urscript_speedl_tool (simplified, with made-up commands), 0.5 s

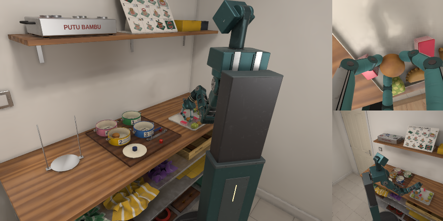R 194 718 1415, 0 100 0, 99 0 -17, 40, tips 0 -19 152, 28 16 153, -28 16 153. Base. Camera 760, 2 42 91, 100 -4 0

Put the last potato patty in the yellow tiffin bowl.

speedl(in_tool([-0.092, -0.108, -0.113, 0.03, 0.08, -0.08]), a=5)
rq_move(212)
set_thumb([0.000, 0.000, 0.000])
set_index([0.000, 0.000, 0.000])
set_middle([0.000, 0.000, 0.000])
set_base([0.000, 0.000, 0.000])
